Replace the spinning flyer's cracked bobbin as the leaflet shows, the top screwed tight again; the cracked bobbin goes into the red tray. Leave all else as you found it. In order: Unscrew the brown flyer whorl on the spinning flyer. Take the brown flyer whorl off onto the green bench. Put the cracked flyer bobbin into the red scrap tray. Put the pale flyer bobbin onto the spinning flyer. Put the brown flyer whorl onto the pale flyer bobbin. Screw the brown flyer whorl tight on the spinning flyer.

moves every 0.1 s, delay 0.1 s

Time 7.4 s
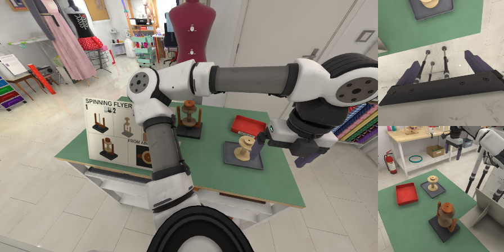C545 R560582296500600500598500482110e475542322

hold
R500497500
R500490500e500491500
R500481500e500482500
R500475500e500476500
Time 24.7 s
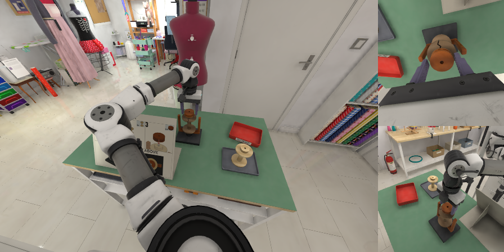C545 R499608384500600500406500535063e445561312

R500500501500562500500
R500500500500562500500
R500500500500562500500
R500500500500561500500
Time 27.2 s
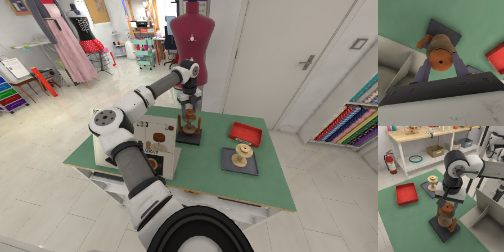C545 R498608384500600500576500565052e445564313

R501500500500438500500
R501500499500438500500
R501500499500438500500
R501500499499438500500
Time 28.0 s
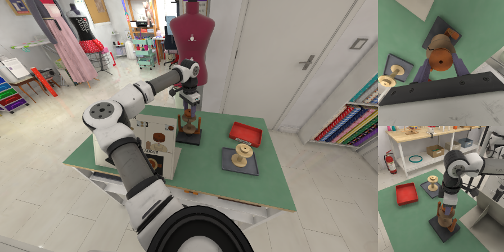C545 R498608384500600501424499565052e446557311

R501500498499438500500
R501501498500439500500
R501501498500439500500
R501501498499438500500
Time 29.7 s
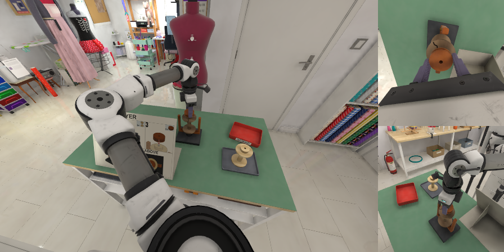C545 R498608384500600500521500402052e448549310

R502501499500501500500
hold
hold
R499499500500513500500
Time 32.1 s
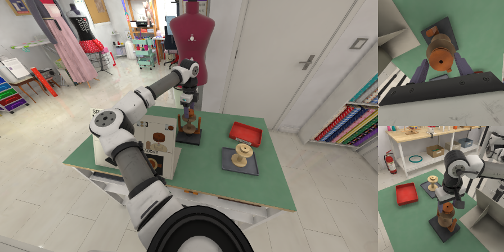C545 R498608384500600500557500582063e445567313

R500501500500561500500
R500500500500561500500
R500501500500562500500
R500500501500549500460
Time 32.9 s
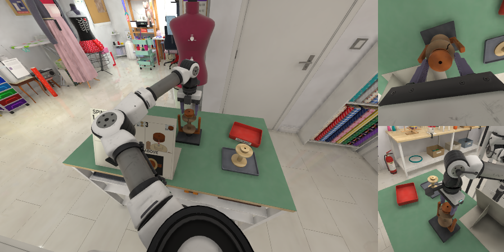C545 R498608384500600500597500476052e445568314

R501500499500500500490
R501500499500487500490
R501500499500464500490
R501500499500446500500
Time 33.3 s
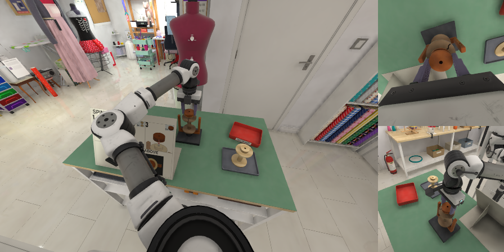C545 R498608384500600500599500488052e445567313

R501500500500439500500
R501500500500437500500
R501500500500438500500
R501500500500438500500
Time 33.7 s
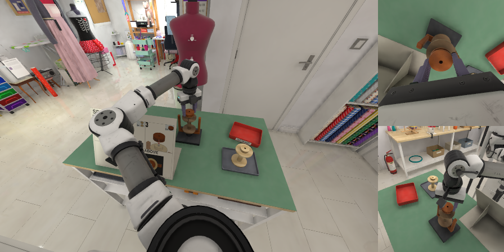C545 R498608384500600500575500566051e445564313

R501500500500438500500
R500500500500438500500
R500500499500438500500
R500500499500438500500
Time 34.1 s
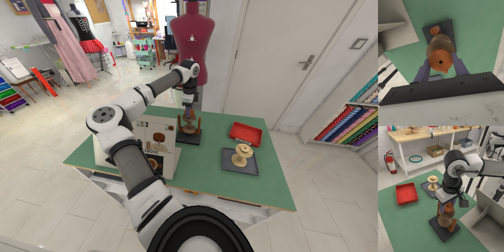C545 R499608384500600500500500600051e446561312

R500500499499439500500
R500500499499439500500
R500500498500438500500
R500500498500438500500
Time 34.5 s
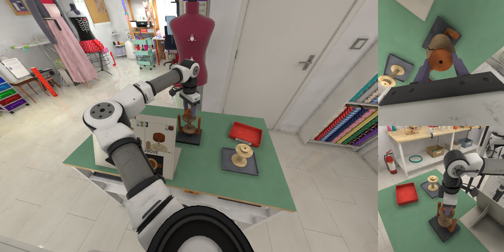C545 R498608384500600500424500565051e446557311

R501500498499438500500
R501500498499438500500
R501500498499438500500
R501500498499439500500e502492498
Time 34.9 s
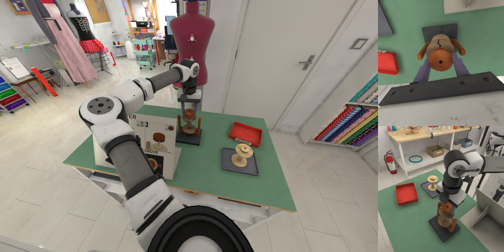C545 R498608384500600501401500485051e447552310

R501500498499439500500e500499499
R502500498499438500500
R502500498499438500500e500501500
R502500498499438500500e499502500
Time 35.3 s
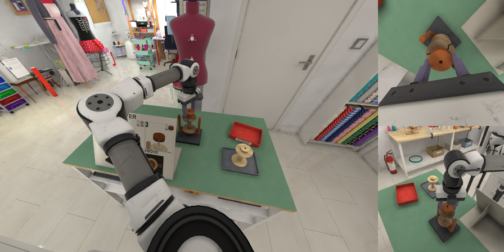C545 R498608384499600500447500415051e448551310

R502500498499439500500
R502500498499451500500
R502501499499474500500
hold
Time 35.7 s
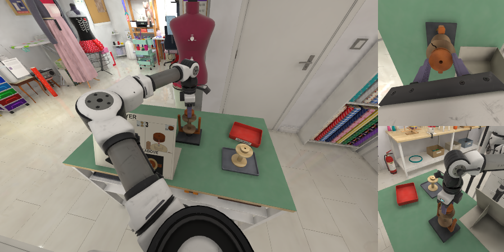C545 R498608384499600500518500402051e448549309

hold
R502501499500501499511
hold
hold
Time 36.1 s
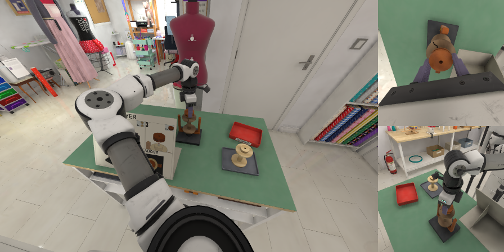C545 R498608384500600501521501402051e448549309

hold
R500500500500504500500
R500499500500524500500
R500499500500546500500
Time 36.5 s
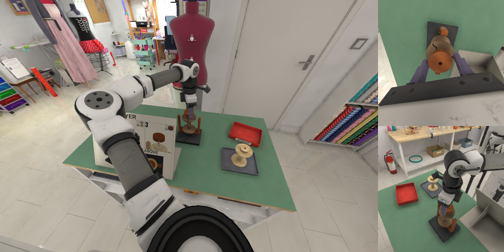C545 R499608384500600500516500401062e448550310

R500500500500559500500
R499501500500561500500
R500500500500561500500
R500500501500562500500
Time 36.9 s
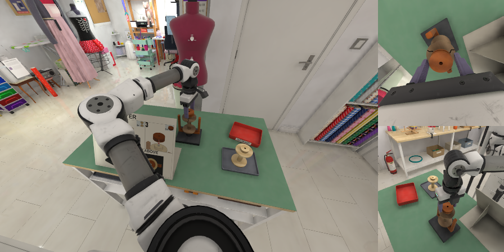C545 R498608384500600500440500420062e446555311

R500500501500562500500
R500500500500562500500
R500500500501561499500
R500500500501562499500e497514502
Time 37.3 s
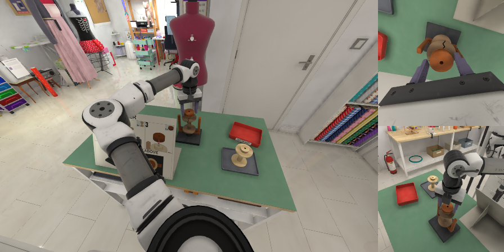C545 R499608384500600500400500493062e446559312

R500500500500562500500
R500500500500562500500
R500500500500561500500
R500500500500561500500
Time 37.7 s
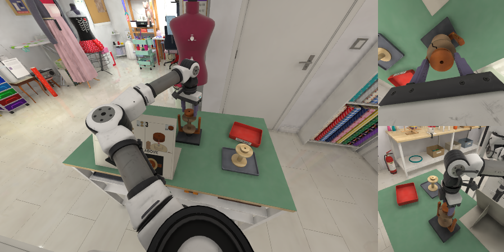C545 R499608384500600500429500571062e445563312

R500500500500562500500
R500500500500562500500
R500500500500562500500
R500500500500561500500
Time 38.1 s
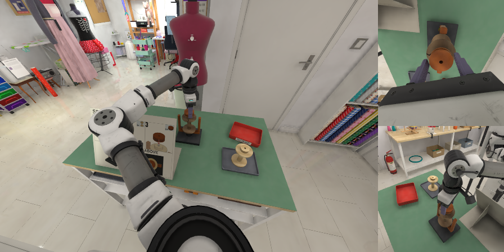C545 R498608384500600500507500600062e445566313

R500500500500561500500
R500500500500562499500e500499500
R501500500500562499500e500495499
R500500500500562500500
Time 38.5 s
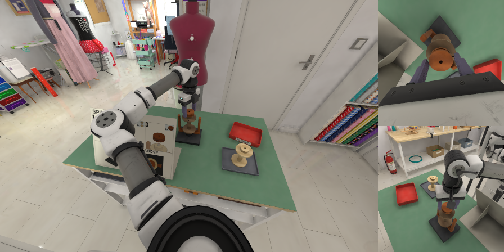C545 R498608384500600500580500559062e445566313

R500500500501562500500
R500500500501558500460
R500500500500537500460
R500500500500515500460
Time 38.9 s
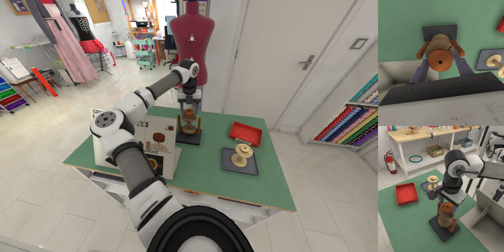C545 R499608384500600500598500482062e445567313

R500500500500503500500
R500500500500500500460
R501500500500500500490
R501500500500496500490
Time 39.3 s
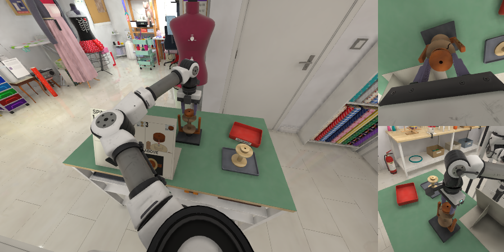C545 R498608384500600500597500477052e445567313

R501500500500476500490
R501500500500454500500
R501500500500441500500
R501500500499438500500
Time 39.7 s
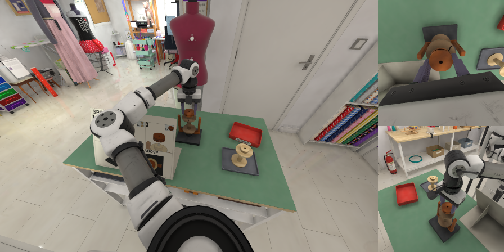C545 R498608384500600500598500518052e445566313

R501500500499438500500
R501500499499438500500
R501500499500438500500
R501500499499438500500
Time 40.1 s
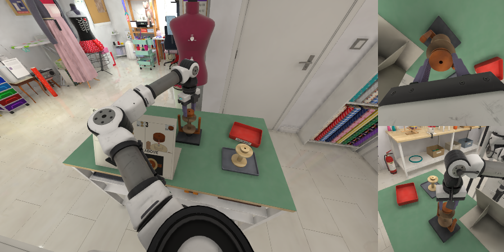C545 R498608384500600500551500586051e445563312

R501500499499438500500
R501500499499439500500
R501500499499439500500
R501500499499438500500
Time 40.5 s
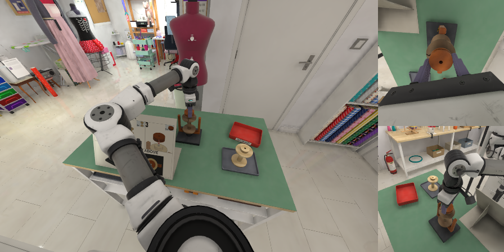C545 R498608384500600501468499595051e446559312

R501500499499438500500
R501500499499438500500
R501500498499438500500
R501500498499438500500
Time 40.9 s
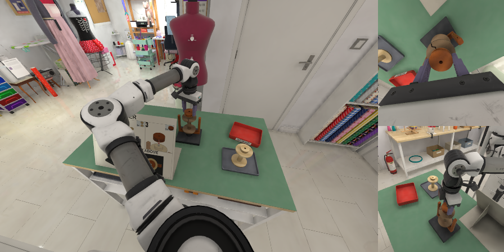C545 R498608384500600501407499538051e447554311

R501500498499438500500
R501500498499439500500e503491498
R501500498499439499500e500500500
R501499498499438499500
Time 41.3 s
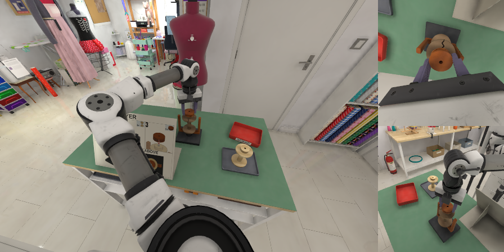C545 R498608384499600501411500455051e447551310

R502499498499438500500e500500500
R502498499500438500500e500503501
R502498499500438500500
R501498499499442500500
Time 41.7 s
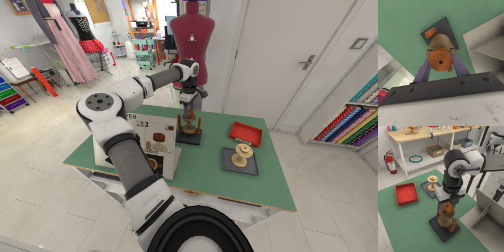C545 R498607384500600500476500403051e448551310

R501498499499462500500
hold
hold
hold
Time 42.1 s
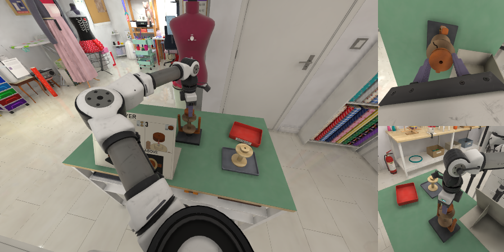C545 R498607384499600500521500402051e449548309

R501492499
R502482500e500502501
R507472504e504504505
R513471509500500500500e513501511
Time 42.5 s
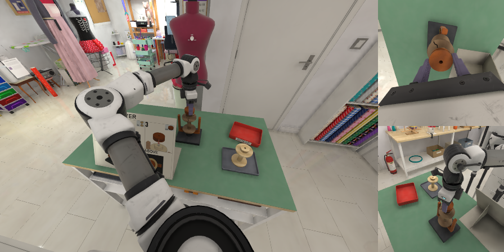C545 R499601385500600500520500402052e449549310

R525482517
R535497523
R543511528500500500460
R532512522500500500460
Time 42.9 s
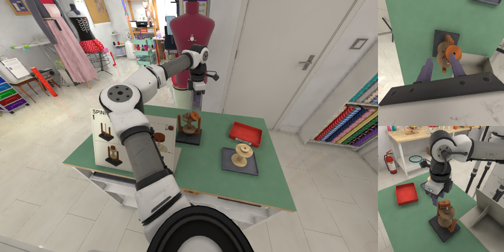C545 R512598393500600499521499402042e462550319

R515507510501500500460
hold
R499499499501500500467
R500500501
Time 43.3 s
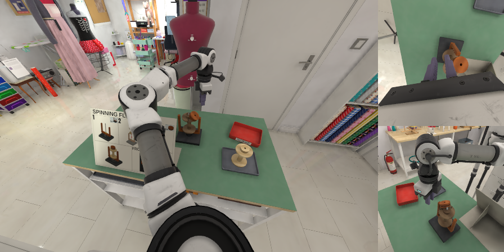C544 R516599396500600500521500402004e466551322

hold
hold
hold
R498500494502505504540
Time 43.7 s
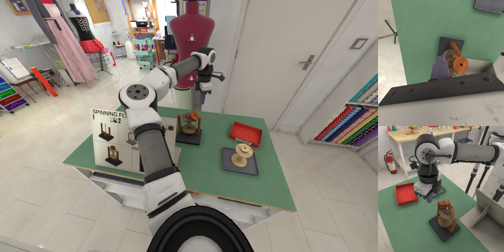C545 R516599396500600500521500402000e466551322

R497500487504511509540
R495499478506517515540
R494498472506521519540e491486489
R493499468505523522540e491490490
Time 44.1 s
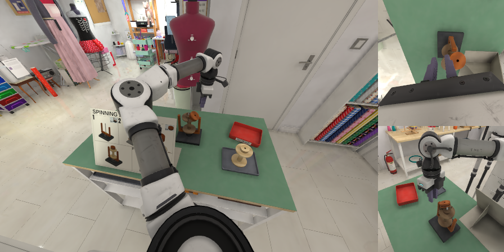C545 R514599388482598509499509400033e462546318

R493499469504523523538e495488491
R493502476502522524500
R492505485501520524500e507493500
R491512495500516520500e505507507
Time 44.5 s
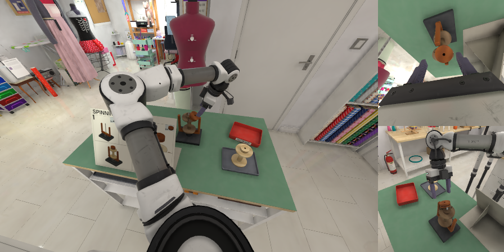C544 R511600378456587522466507406071e462542316

R488518503499512515500e501512507
R487519506499506508500e499510505
R489517506
R492512504
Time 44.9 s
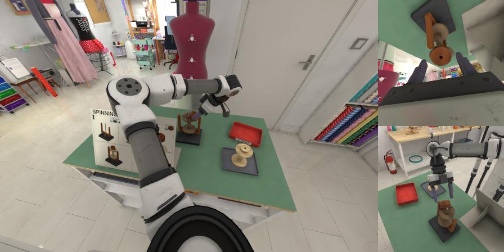C545 R507607380447580527455500410071e462546318

R494509503500500500500
R496506502
R497504502500500500460
R498502501500500500460
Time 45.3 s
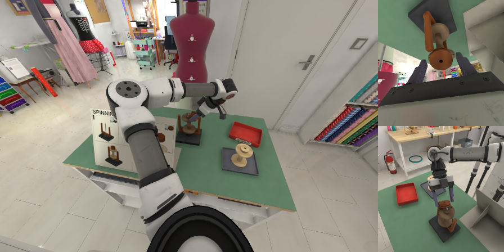C545 R505610381447580527455500411071e461547318

R499501500500500500460
R500500500500500500460
R500500500500500500460
R500500500500500500490
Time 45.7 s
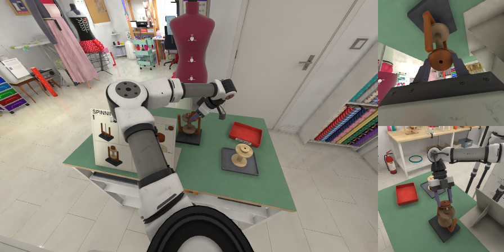C545 R504610381447580527455500411052e461548318

R500500500500500500490
R500500500500500500490
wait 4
R502496499
R503491499
R503485499
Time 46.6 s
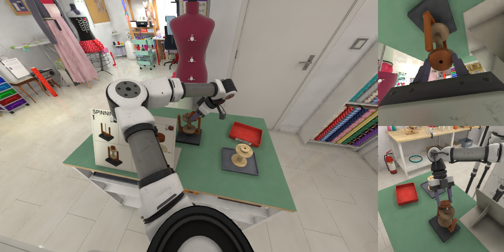C545 R505608380447580527455500411052e461547317

R501481499499500499500
R500481500497500494500
R498483501494500488500
R498487501491500481500
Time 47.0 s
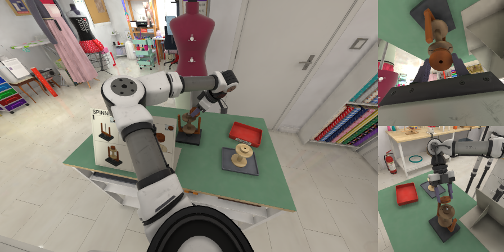C545 R505601380453585523455500411052e459545315

R500490500488500477500
R502493499487500474500
R503495499487500474500
R503496499489500479500
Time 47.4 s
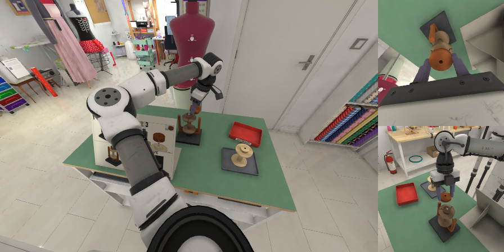C545 R506598380485599508455500411052e451551313

R502497499492500485500
R502498499496500492500
hold
hold
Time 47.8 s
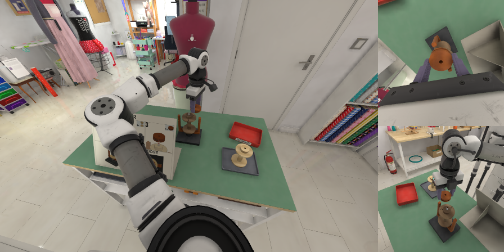C545 R506597380500600500455500411052e449555313

hold
R501492501499497500500
R504486504499494500500
R512491511500491500500
R521504519500490500500
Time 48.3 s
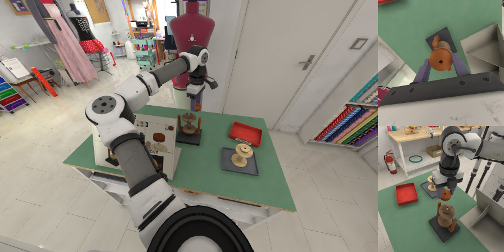C545 R507594381500600500460500408052e452553314

R529518527500489500500
R535527531500488500500
R538532533501488500500
R538534534501488500500
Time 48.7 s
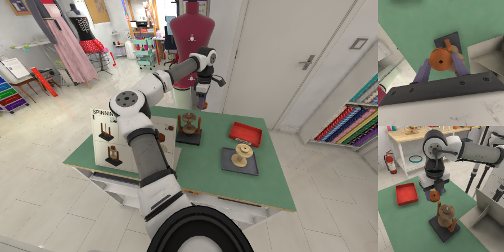C545 R519601392500600499475499403052e466557324

R537535534501488500500
R536537533501488500500
R533541530501488501500
R530546527501488501500
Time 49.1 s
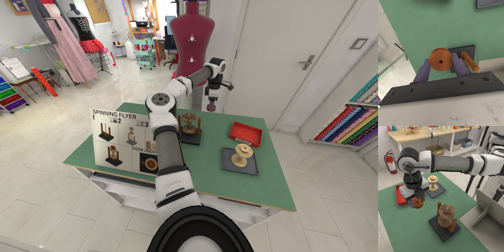C545 R534615405500600499491499400052e485566332

R525551523501488500500
R520554518501489500500
R513554512501489500500
R509551508501489500500
